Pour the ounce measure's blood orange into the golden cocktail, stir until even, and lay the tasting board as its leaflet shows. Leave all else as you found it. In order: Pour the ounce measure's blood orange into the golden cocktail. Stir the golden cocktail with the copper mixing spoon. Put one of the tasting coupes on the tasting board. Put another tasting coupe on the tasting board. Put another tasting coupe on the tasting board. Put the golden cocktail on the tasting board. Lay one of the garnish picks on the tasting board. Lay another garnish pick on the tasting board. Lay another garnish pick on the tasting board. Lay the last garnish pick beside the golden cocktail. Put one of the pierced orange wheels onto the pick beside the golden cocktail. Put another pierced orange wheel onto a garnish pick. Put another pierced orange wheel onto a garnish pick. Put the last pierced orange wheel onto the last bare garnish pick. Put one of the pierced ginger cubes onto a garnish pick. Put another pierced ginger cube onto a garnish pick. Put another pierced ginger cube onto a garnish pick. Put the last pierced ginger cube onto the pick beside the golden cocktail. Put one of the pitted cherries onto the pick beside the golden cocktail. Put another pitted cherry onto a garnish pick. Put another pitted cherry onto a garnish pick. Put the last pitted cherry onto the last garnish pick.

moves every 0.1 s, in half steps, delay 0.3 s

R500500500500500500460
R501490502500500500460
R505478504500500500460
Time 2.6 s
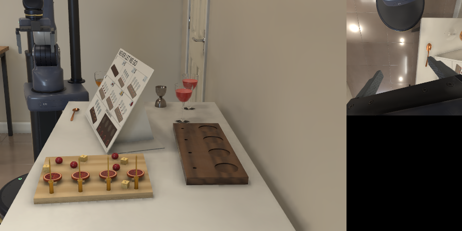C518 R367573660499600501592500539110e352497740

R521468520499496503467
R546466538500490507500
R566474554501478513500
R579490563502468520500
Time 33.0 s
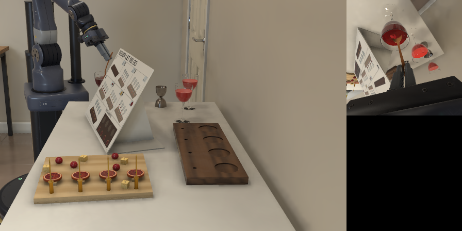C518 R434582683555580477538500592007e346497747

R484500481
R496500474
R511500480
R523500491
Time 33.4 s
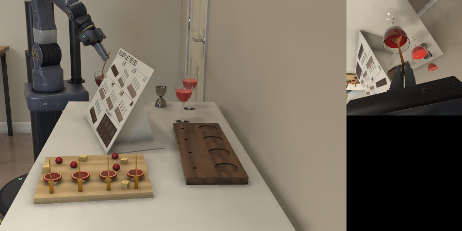C518 R431582682555580477538500592007e345497749

R523498507
R513498518
R497498523
R486500520
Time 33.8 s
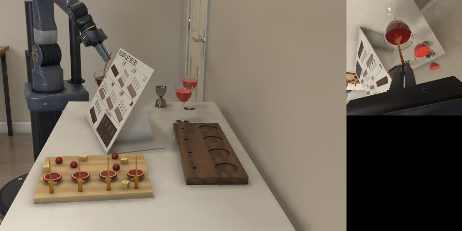C518 R435582680555580477538500592007e348497746

R477500509
R475498494
R484500481
R497500476
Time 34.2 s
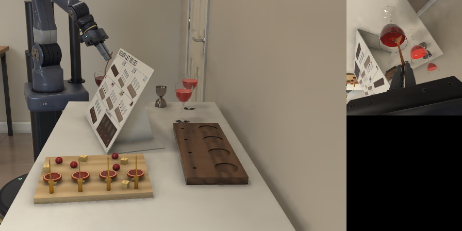C518 R433582684555580477538500592007e345497749

R511500480
R522500490
R522498506
R514498520
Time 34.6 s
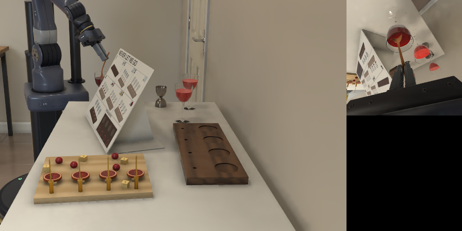C518 R432582680555580477538500592007e347497747

R498498524
R486500520
R476500507
R475498494
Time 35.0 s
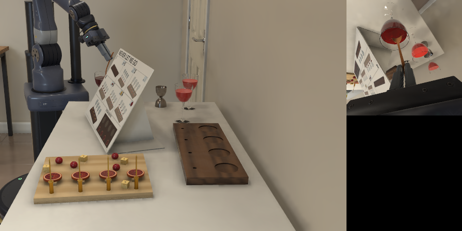C518 R435582683555580477538500592007e347497747

R484500481
R497500476
R511500480
R522500490
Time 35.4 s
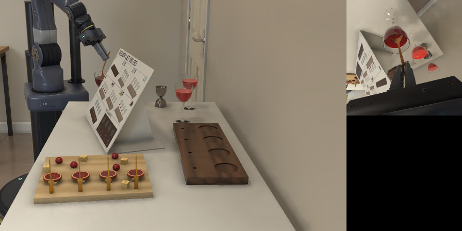C518 R431582682555580477538500592007e345497749

R522498506
R514498520
R498498524
R486500520
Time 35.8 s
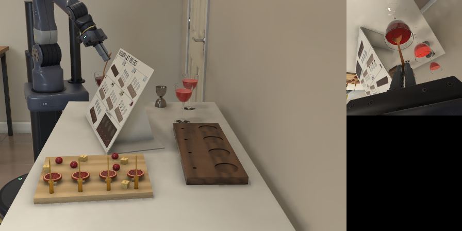C518 R435582680555580477538500592007e348497746

R478500506
R475498494
R483500482
R497500476
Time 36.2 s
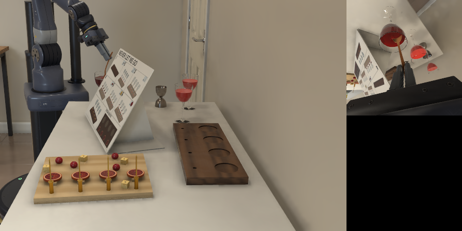C518 R433582684555580477538500592007e345497749

R513500478
R521500488
R514498496
R504500500
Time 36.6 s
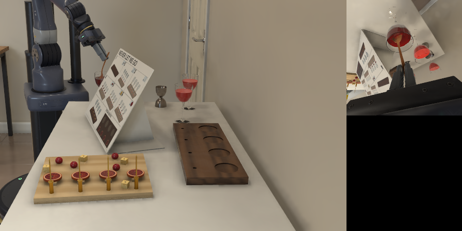C518 R432582680555580477538500592007e347497747

hold
hold
hold
R504498511
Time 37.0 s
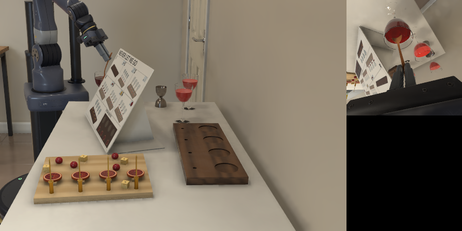C518 R434582679555580477538500592007e348497746

R508498521
R500498523
R486500520
R476500507
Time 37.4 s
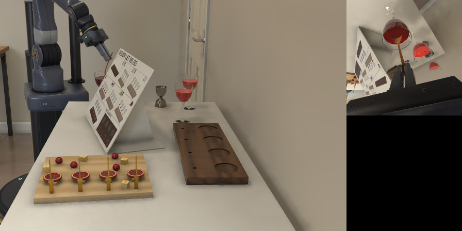C518 R435582681555580477538500592007e347497746

R475498494
R484500481
R497500476
R511500480
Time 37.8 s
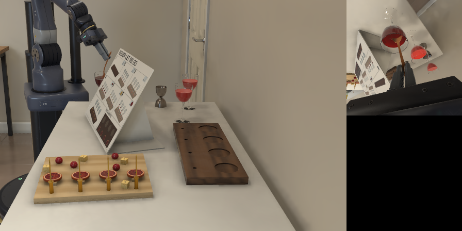C518 R431582683555580477538500592007e345498749

R522500490
R522498506
R514498520
R500498523
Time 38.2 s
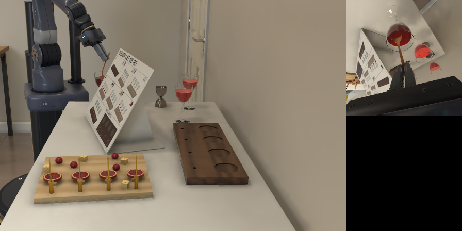C518 R433582679555580477538500592007e348497746

R486500520
R476500507
R475498494
R484500481
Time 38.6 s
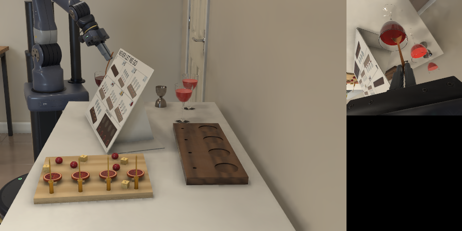C518 R434582684555580477538500592007e346497748

R497500476
R511500480
R521500492
R520498507
